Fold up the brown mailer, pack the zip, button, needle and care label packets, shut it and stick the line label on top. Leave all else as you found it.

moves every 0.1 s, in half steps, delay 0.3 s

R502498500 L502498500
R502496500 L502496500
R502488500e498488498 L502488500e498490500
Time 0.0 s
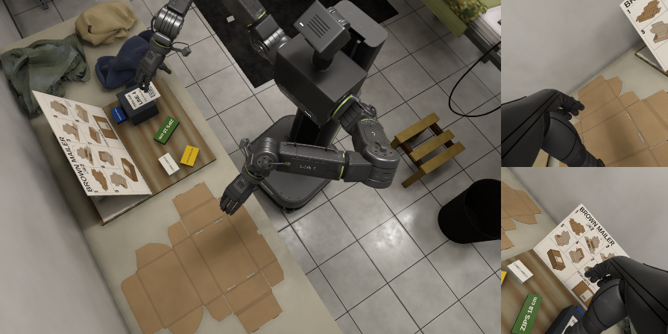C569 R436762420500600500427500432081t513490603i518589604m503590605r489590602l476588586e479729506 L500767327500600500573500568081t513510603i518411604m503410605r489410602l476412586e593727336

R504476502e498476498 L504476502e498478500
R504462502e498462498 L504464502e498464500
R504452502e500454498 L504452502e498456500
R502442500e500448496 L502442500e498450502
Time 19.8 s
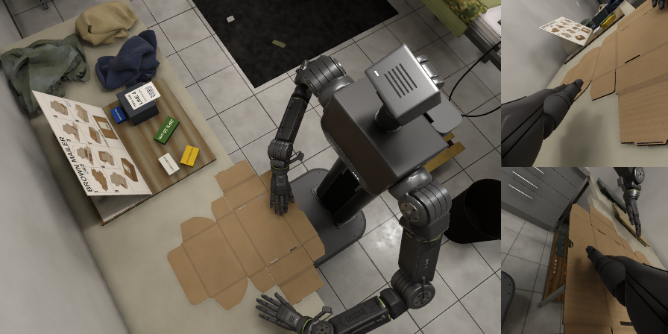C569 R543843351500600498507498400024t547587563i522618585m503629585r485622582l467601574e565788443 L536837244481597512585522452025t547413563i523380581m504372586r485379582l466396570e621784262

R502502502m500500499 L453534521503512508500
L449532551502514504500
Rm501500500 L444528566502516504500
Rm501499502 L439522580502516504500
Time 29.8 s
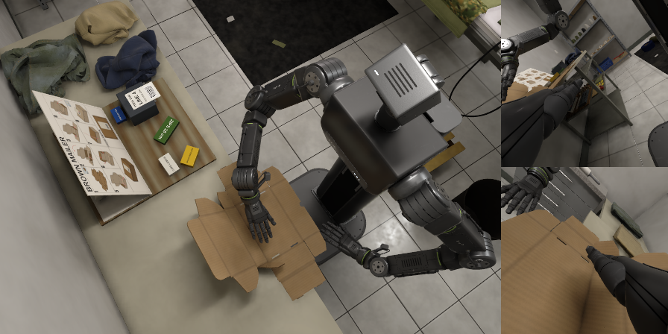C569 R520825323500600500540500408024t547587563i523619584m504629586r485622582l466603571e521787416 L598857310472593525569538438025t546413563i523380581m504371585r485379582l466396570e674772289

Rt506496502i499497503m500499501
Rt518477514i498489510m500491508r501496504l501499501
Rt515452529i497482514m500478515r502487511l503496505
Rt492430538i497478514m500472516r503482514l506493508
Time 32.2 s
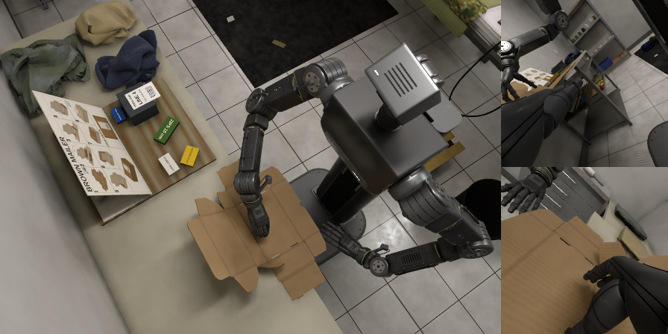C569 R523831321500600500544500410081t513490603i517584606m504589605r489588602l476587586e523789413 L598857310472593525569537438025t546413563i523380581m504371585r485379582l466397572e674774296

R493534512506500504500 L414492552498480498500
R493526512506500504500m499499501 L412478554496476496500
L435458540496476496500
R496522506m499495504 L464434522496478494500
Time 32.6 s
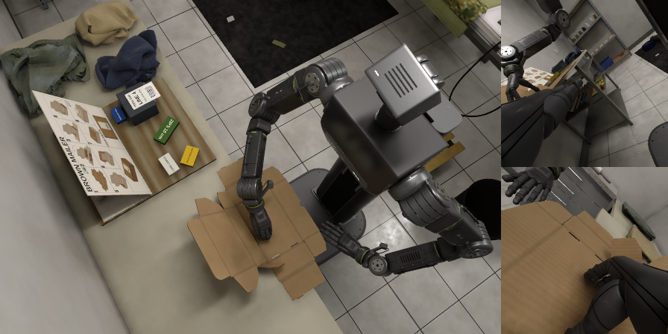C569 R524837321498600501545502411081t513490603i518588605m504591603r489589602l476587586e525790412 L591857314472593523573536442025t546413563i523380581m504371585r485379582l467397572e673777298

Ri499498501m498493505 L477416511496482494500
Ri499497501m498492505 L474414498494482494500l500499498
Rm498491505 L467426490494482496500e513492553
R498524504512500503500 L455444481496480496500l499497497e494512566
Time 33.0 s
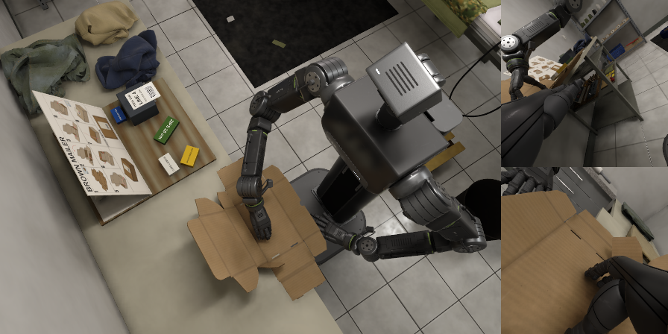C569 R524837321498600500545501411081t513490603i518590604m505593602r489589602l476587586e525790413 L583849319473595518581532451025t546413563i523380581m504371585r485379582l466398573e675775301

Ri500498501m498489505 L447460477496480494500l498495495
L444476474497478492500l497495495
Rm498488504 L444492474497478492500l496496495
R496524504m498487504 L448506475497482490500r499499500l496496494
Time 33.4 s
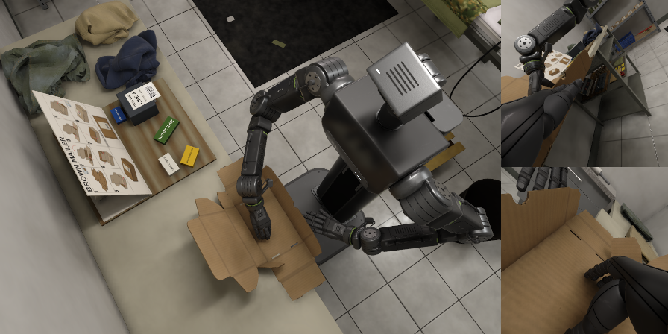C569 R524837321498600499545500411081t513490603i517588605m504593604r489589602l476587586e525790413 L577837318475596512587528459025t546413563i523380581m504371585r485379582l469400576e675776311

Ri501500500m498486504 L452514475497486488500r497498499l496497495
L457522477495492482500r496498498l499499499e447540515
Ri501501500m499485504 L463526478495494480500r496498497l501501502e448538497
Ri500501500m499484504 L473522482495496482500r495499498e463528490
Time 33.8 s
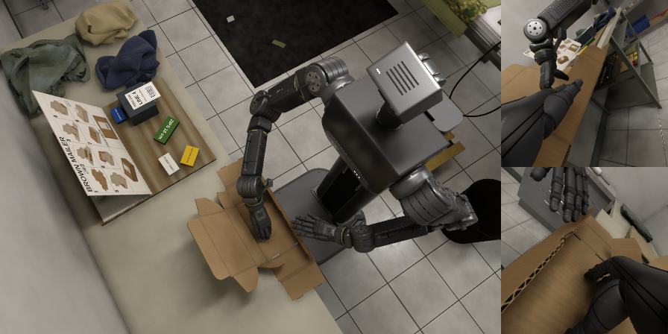C569 R524837321498600499545500411081t513490603i517587605m503593604r489589602l476587586e525790413 L569836314479597507592523469025t546413563i523380581m504371585r489379583l466396570e667783319

Rm500483504 L485516489499498488500m499501501r494500500e478516493
L506502500502500500500r491499499
Rm502483504 L526488508505502510500m496502503r491500500l500501501
L547486515507502514500r490500499
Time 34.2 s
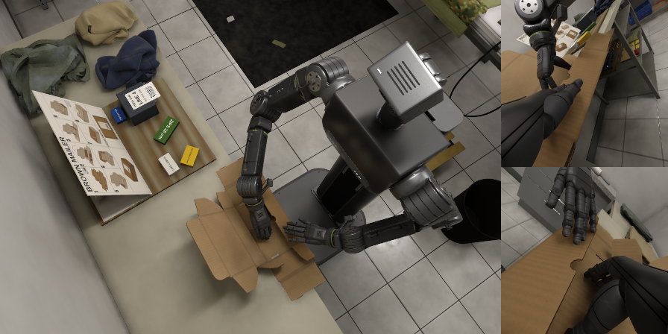C569 R524837321497600499545500411081t513490603i518588605m501591605r489589602l476587586e525790413 L564838311486599503595515472025t546413563i523380581m506370584r493377581l466396571e661787318

Rm501482504 L567490518507504514500m499501501r491500499
L587508516507506511500m501500500r492500499e576424445
Rm501481503 L596524508505510508500e566420410
Rm501480503 L585538484506514506500e539428362
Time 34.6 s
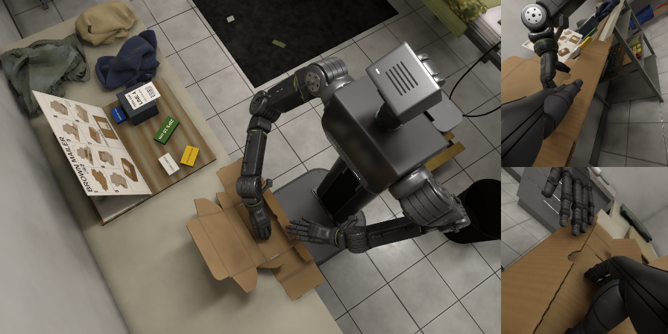C569 R524837321498600499545500411081t513490603i518588605m503592605r489589602l476587586e525790413 L569836313478597506593523471025t546413563i523380581m503371586r485378582l466397572e671779314

L567544452504516504500r503498497e505442334
Rm502480503 L548548415502518500500r505498498e483462359
Rm502480503 L531548390500518498500r505498498
Rm502480503 L514534405500514500500r503498498
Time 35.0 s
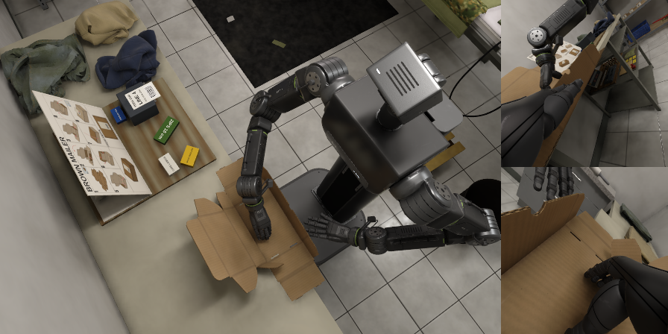C569 R524837321498600499545500411081t513490603i518588605m502591605r489589602l476587586e525790413 L586840312472595512588531464025t546413563i523380581m504371586r479379582l466397572e680766293

Rm501480503 L506516446
L499504482r501498497
hold
Rm501479503
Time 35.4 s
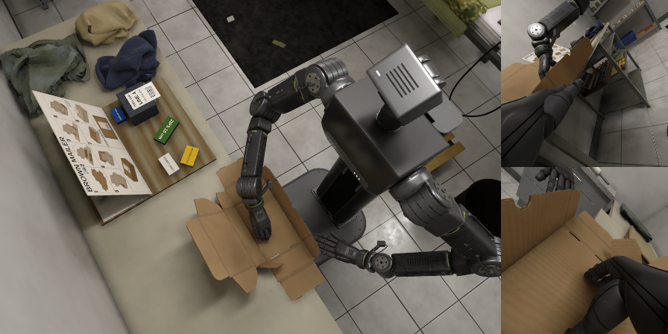C569 R524837320498600499545500411081t513490603i518588605m503590605r489589602l476587586e525790413 L590847297473595514585531457025t546413563i523380581m504371586r484378582l466397572e677765283

L498500502500500500500
Lr500499498
L496496498
Rm501478503 L489484483498500496500
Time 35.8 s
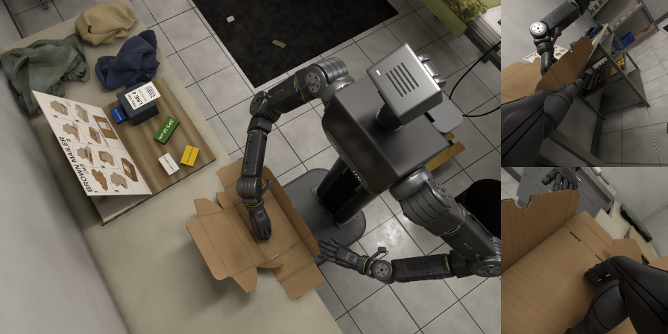C569 R524837320498600499545500411081t513490603i518588605m503590605r489589602l476587586e525790413 L590847296473595514585531456025t546413563i523380581m504371586r485379583l466397572e677765283

L480472469496502494500
L462466461497508492500
L448466461497518492500r499499498
L436468468495526492500r499498497
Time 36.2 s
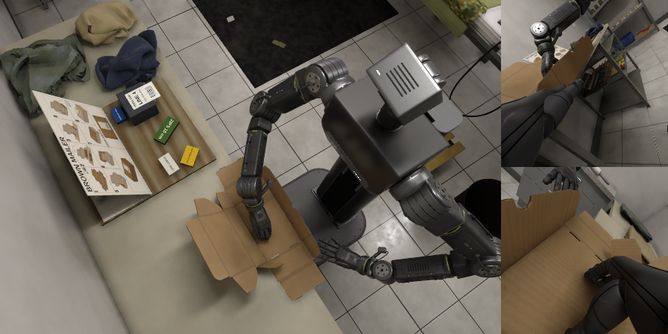C569 R524837320498600499545500411081t513490603i518588605m503590605r489589602l476587586e525790413 L590845294474595514585530456025t546413563i523380581m504371586r486380584l466397572e676763279

Rm502477503 L429470475493534489500
L429474489491538489500m499499499r499497496
L434478500491540489500m499499498
L443482508493536491500
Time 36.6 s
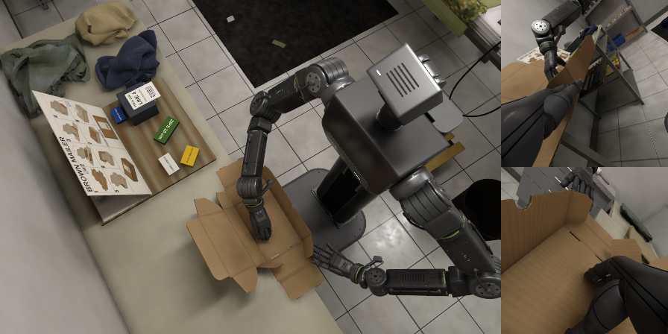C569 R524837320498600499545500411081t513490603i518588605m503590605r489589602l476587586e525790413 L581840288480597514580524445024t546413563i523380581m504372587r486381585l466397572e666762265

L461488509494528494500
Rm501477503 L496496494498510498500m499498497
L536504474502492502500m499498498
L569512462506478506500
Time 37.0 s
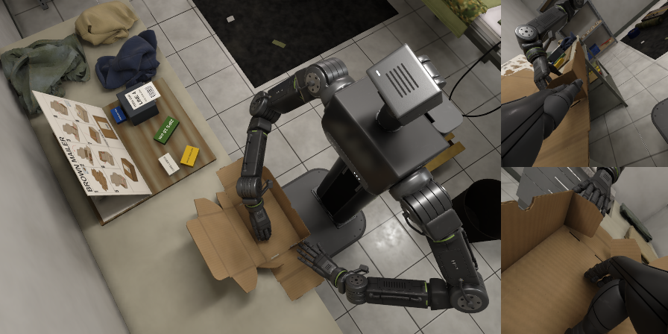C569 R524837320498600499545500411081t513490603i518588605m504590605r489589602l476587586e525790413 L571836287489599512566516427024t546413563i523380581m504373588r486381585l466397572e655768260

Rm501476503 L589518460509468511500
L606532469515458515500
Rm501476503 L616546476515450519500m501500500
L601560485513450521500
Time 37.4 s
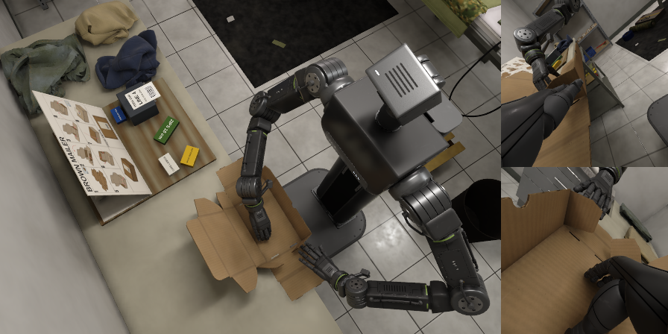C569 R524837320498600499545500411081t513490603i518588605m504590605r489589602l476587586e525790413 L577837283487598513569519430025t546413563i523380581m503371585r485380585l466397572e663761260

Rm500476503 L577570493509456521500
L546578499507464516500
L516576499507472514500
L467554486505486512500
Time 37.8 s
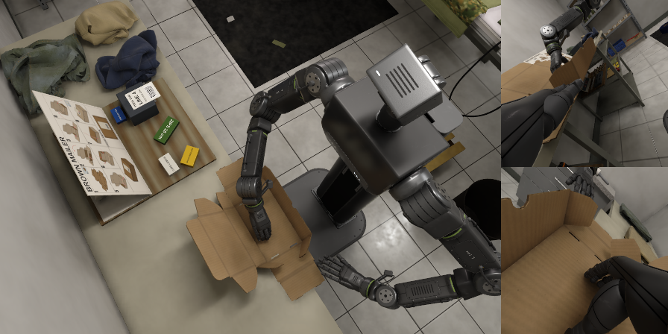C569 R524837320498600499545500411081t513490603i518588605m503589605r489589602l476587586e525790413 L595845279470594517583534455025t546413563i523380581m504371585r485380585l466397572e677764282

Rm502475502 L430524473503498508500
L426488471502508504500e465520456
L444458474500514502500e484492443
L452428475500526500500e493468425
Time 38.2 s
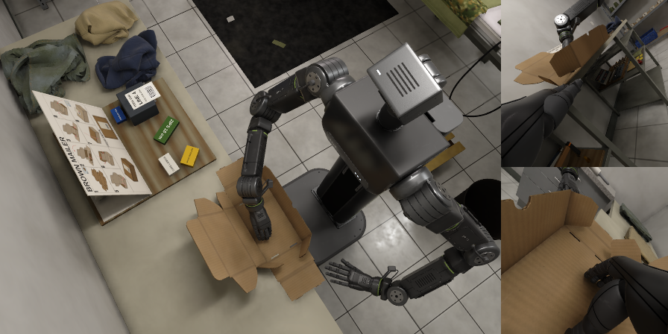C569 R524837320498600499545500411081t513490603i518588605m503590606r489589602l476587586e525790413 L596856277459590515584544469025t546413563i523380581m504371585r485380585l466397572e671776291

L446410474500536500500m499500500e482460405
Rm501476501 L424404473498550498500e455464387
L407404476496558496500
L400410491495560492500i499499499
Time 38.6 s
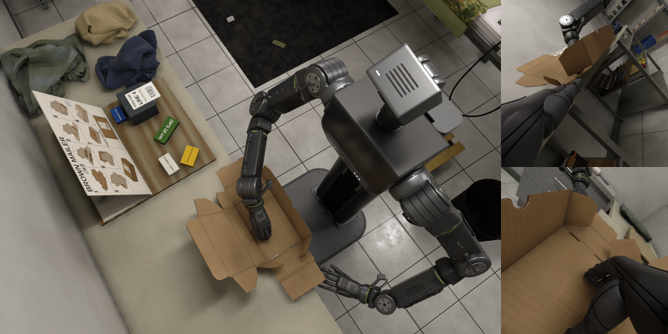C569 R524837320498600499545500411081t513490603i518588605m503589605r489589602l476587586e525790413 L586848272460589520580545460024t546413563i523380581m504372586r485380585l466397572e668772278

L403418514493554489500m500499499
L413434542487542487500
Rm501477502 L424450565483530487500m500498498
L433468580479518485500
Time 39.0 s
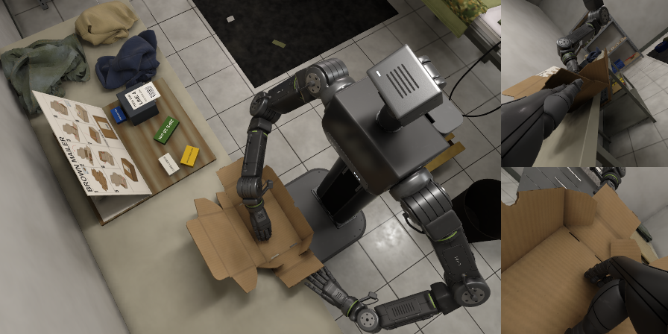C569 R524837320498600499545500411081t513490603i518588605m504588605r489589602l476587586e525791413 L568830270474592530560540431024t546413563i522379581m504373588r485380585l466397572e654769259

L438484586475508484500m499497497
L446500585473502482500
L455510571475500484500
L471510544483498491500m499498498
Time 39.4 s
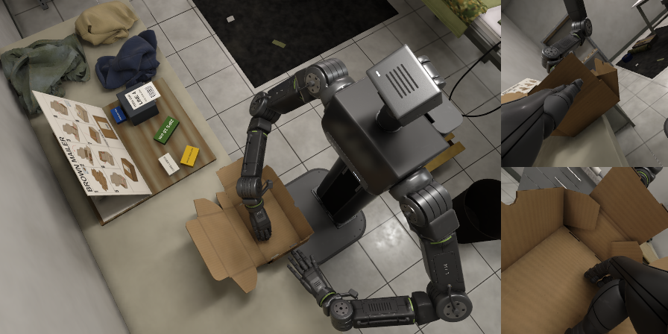C569 R524837320498600499545500411081t513490603i518588605m504589605r489589602l476587586e525791413 L558824280486596523552527419025t546413563i522379581m504372586r485380585l466397572e643771255

L491500511494498498500m499498497
Rm501477503 L520482469512498507500m499498498
L545468433521496513500m499500500
L563470402523494514500m500501501
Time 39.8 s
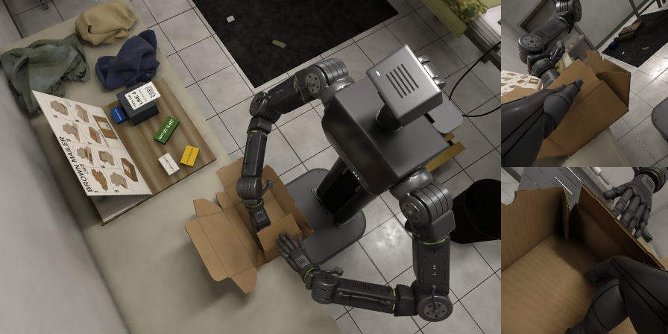C569 R524837320498600499545500411081t513490603i518588605m504589605r489589602l476587586e525791413 L551825290493599510553512416026t546413563i522379581m504369583r485380585l466397572e636775256

L571480390519490513500m501500500
L577482389515486511500
Rm500476502 L581476397511480509500m501501501r500500499
L584458413509476509500
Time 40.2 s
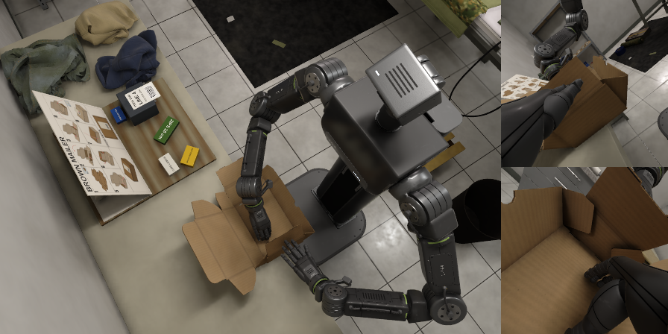C569 R524837320498600499545500411081t513490603i518588605m504589605r489589602l476587586e525791413 L559820279486597521554525420026t546413563i522379581m503369584r485380584l466397572e648765252

L575448433507474509500e570416509
L547458461506482506500m500501501r500497496e547446511
L521478483e522478507
L504494494e508492503
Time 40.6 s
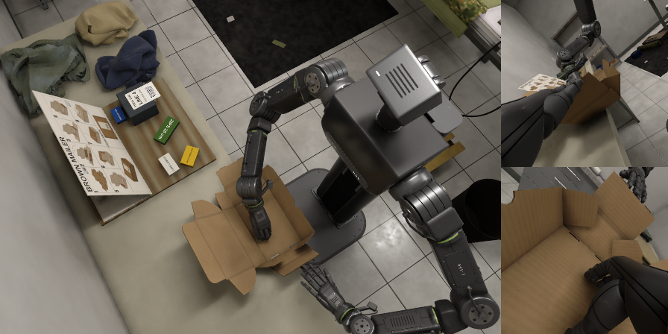C569 R524837320498600499545500411081t513490603i518588605m503589605r489589602l476587586e525790413 L573815262477594527562535430025t546413563i522379581m504370585r486382587l466397572e661750252

Le502498500
hold
hold
hold
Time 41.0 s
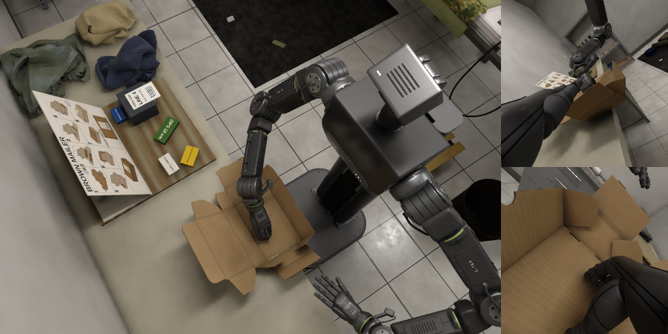C569 R524837320498600499545500411081t513490603i518588605m503589605r489589602l476587586e525790413 L578811258473592527565538434025t546413563i522379581m504371586r486381586l466397572e663747253

hold
L496500502
L494502502
Rm501476503
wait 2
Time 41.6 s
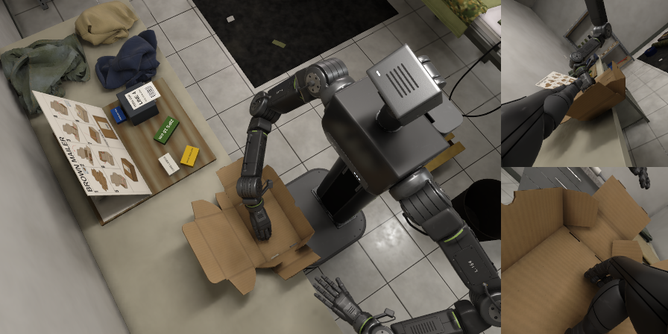C569 R524837320498600499545500411081t513490603i518588605m503589605r489589602l476587586e525790413 L578811258473593527565538434025t546413563i522379581m504371586r486381586l466397572e663747253

Lr499496496
Lt504502501i500502502
Rm502476502 Lt517518511i499509510m500506506r500499498
Lt518543527i497518516m500519514r502509508l502503503
Lt498567538i496525519m499525516r503517514l505507508
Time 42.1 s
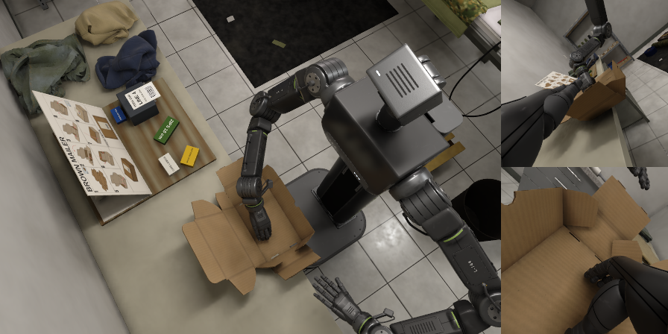C569 R524837320498600499545500411081t513490603i518588605m503589606r489589602l476587586e525790413 L577811258473593527565538434025t547413563i522379581m504371586r485379583l466397572e663747253

Lt461579533m499531513r503521515l509514513
Lt451562518i498514507m500522507r503522512l509514512
Lt461537504i499509504m500514503l505509507
Lt481516497r501510504
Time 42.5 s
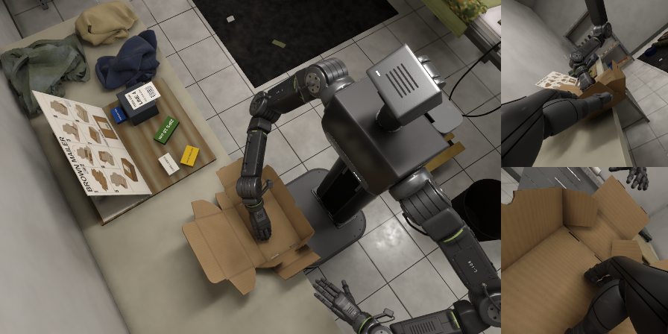C569 R524837320498600499545500411081t513490603i518588605m504589605r489589602l476587586e525790413 L577811258473593527565538434061t553473600i518402600m503396602r488393595l471403579e663747253

Rm501477501
R499510510512500501500 Lt497503499
R500482506508500499500 Lt498499501i500502501m500503501r500503500l501502501
R498460506504500498500m501478501 L479486519498500498500m500503500l501501501
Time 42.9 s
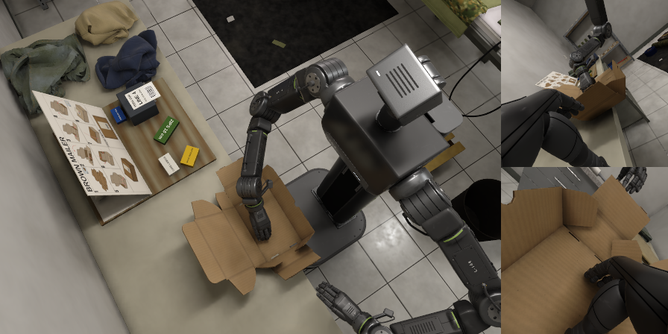C569 R524837320498600499545500411081t513490603i518588605m504589605r489589602l476587586e525790413 L577811258473593527565538434081t514509603i517411604m503410605r490409602l475413586e663747253

R496444506498500498500m500493500 L453466545496500496500t499497501i500501500m500501500r500500499l501500500
R486444527496502496500m499515500 L427452571494500496500t500496501i500501500r500502500l500501501
R470454558494504496500m499519499 L414448587494500494500t500498501m500501500r500501500l501500500
R450464595494504496500m499518498 L406450594492500493500i500501500m500503500r500503500l500501501
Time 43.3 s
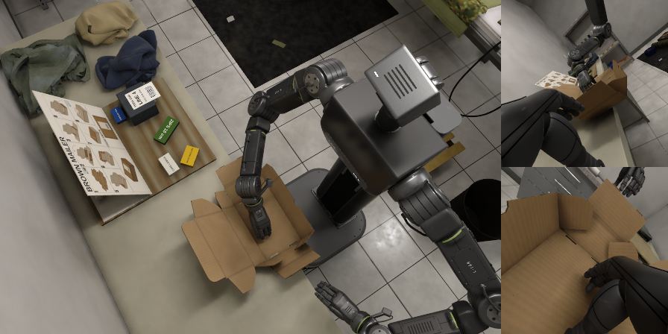C569 R523831321499600500545500411074t513490603i518588605m505567607r489589602l476587586e524790414 L573809261475593526565536433081t513509604i517413605m503413605r490412602l476413586e662746251

R434472622494506498500 L401454600491502491500t500499500i500502500m500501500r500501500
R429480636496508498500 L401460602491502491500t500498501i500503501r500502500
R429488638498510498500 L405468602489504491500t500499500i500502500m500501500l500499500
R433496634500512500500e509424603 L415476597487504491500t500498500i500502500m500501500r500502500l500501501
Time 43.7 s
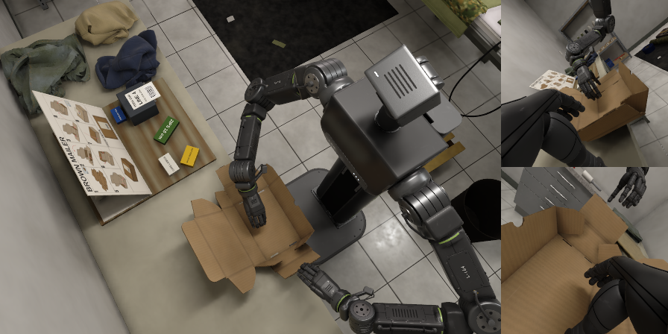C569 R516824334502600496542496409081t513490603i518588605m504587605r489589602l476587586e521783428 L558801276480596522567530432079t513506604i517415605m503414605r490414602l477415587e652750247

R435504630500514500500 L426484591487504489500t500493501i500504500m500503500r500504500l500503502
R438512626500516500500 L438510588485506487500t500498500i500502500m500505500r500503500
R440516624500518500500 L446546587481512487500t500491501i500505501m500503500r500504500l500504502
R444522617502518500500 L453584579479518485500t500501499i500502500m500502500l500502501
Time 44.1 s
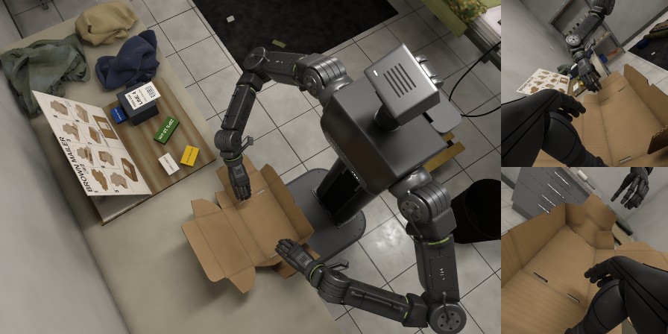C569 R503823358502600494536494407081t513490603i518588605m504588605r489589602l476587586e522769448 L542797293487598515566520428074t513503605i517418605m503415605r490416602l477416588e632766248

R451524607502518500500 L461610568481520487500t500498500i500502500m500501500r500504500l500502501
R465520578502514500500 L475616550485518489500t500489500i500507500m500505500
R483510543 L488608529t500500499i500501500m500503500
L497596514t500501500m500501500r500502500l500502501
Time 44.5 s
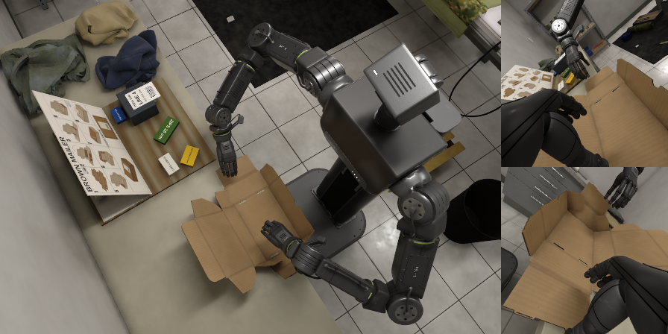C569 R493826380502600494525494403081t513490603i518588605m504588605r489589602l476587586e525756459 L533809307498600504561504421067t513499605i517422606m503418605r490420602l477420590e613778256

L500588504t500495500i500504500m500503500
L502576500t500501500i500501500
L504566498498500500500t500496500m500502500
L507554492494500500500t500490499i500504500m500503500
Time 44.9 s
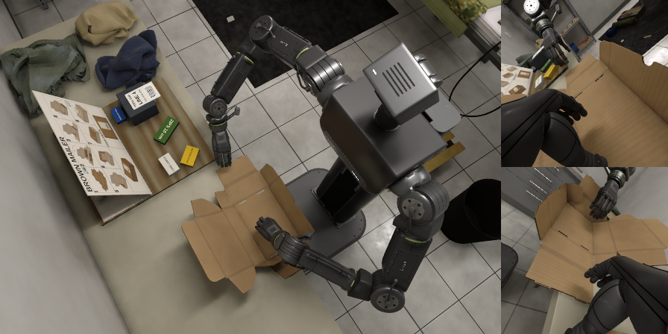C569 R490828385501600494522494403081t513490603i518588605m504588605r489589602l476587586e525754461 L531828311501600500557500418061t513496605i517424606m503421605r490423602l477422591e610783262

L509544489492500497500t500503499i500498499m500501500
L509528489492500497500
L509528489i500498500
Lt500504500
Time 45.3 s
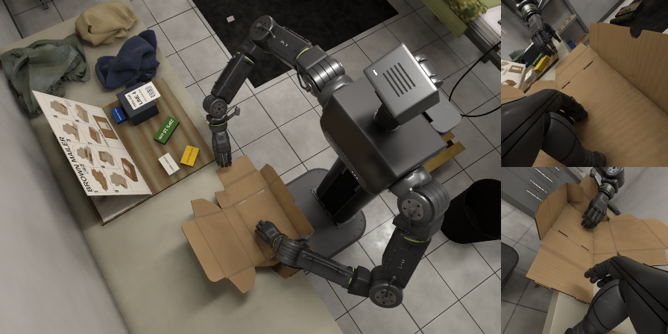C569 R490828385501600494522494403081t513490603i518588605m504588605r489589602l476587586e525754460 L531837311500600499557499418051t513489605i517426605m504424605r490423602l477422591e611785264

Lm500504502
Lm500505502
hold
Li501501501m499506502
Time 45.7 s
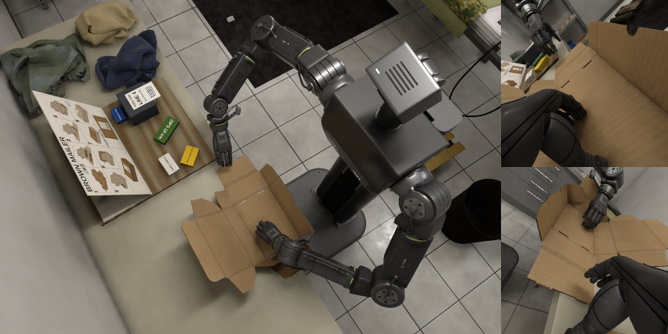C569 R491828385501600494522494403081t513490603i518588605m504588605r489589602l476587586e525754460 L532837310500600499557499418062t513497604i517424605m504421604r490423602l477422591e611785264

R498500496
R496500494 Lm499507502
Li501501501
R498500494 Lt500501500m499508502
Li501501501
Li501501501m499508502
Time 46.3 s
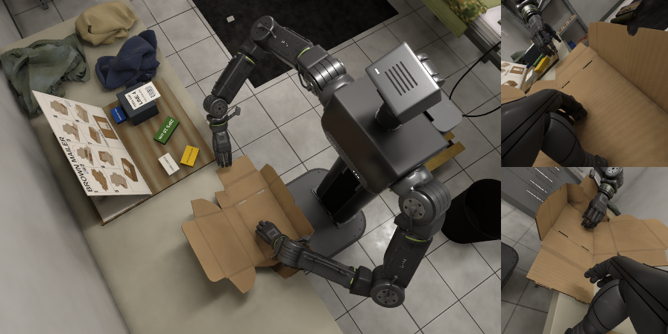C569 R490828385501600494522494403081t513490603i518588605m504588605r489589602l476587586e525755460 L532837310499600499557500418062t513497604i517424605m504422605r490423602l477422591e611785264

Lm499509502
hold
Lt500499500m499509502
hold
Lm499510502
hold
Li501499500
Lm499510501
hold
Lm499511501
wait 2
Li501498500m499511501
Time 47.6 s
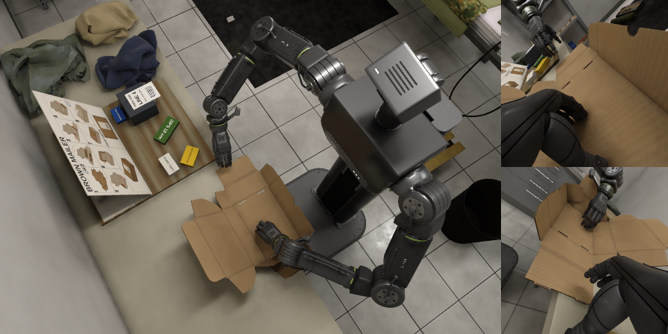C569 R490828385501600494522494403081t513490603i518588605m504588605r489589602l476587586e525755460 L532837310499600499556500417060t513497604i518425606m503423605r490423602l477422591e611785264

hold
Lm499512501
hold
hold
Li502497500
Lm499513501
hold
hold
hold
Li502496500m499514501
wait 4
Lm498515501
hold
Li502495499
hold
hold
Li499500500m500515501
Li499503500
hold
Li499504500
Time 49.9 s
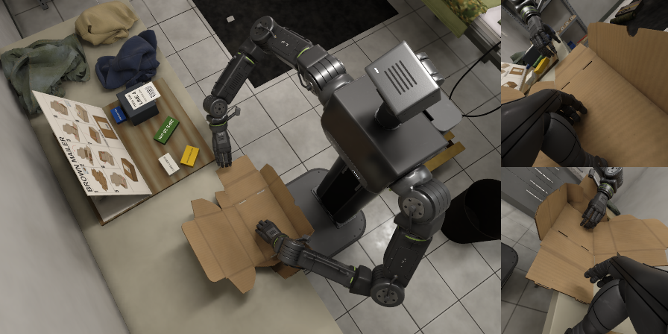C569 R490828385501600494522494403081t513490603i518588605m504588605r489589602l476587586e525755460 L532837311499600499556500417063t512498604i519421605m502424604r490423602l477422591e611785264

Rt504501501i500502499m500501500 Li499503501
Rt527519502i501509496m500508500r500503499l500501500 Li499503501
Rt547545492i503522488m500517497r499512496l498504498 Li499503501m500514502
Rt546568475i504527482m500531488r497521490l495510493
Rt517576461i504523481m500528486r496527484l493512490 Li499504501
Rt490560465m500522485r497518488l493512489 Lm501514502
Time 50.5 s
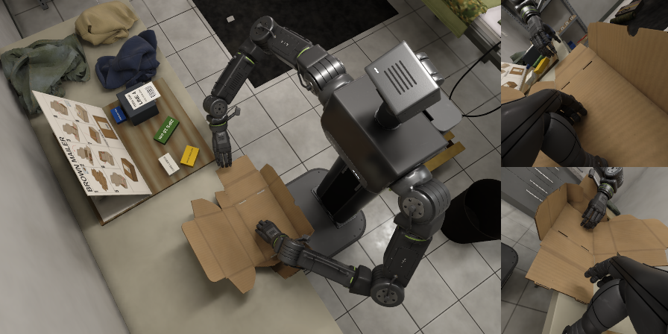C569 R490828385501600494522494403081t527498605i518593603m504593605r489590602l476587586e525755460 L532837311499600499556500417061t513497604i518423605m503424605r490423602l477422591e611785264

Ri501506493r499509492l495507493
Rt488514491m500506494r499504495 Li499504500
Rt493505497r499504495l498503497 Li499504500
R477514482l499500500 Li499504500
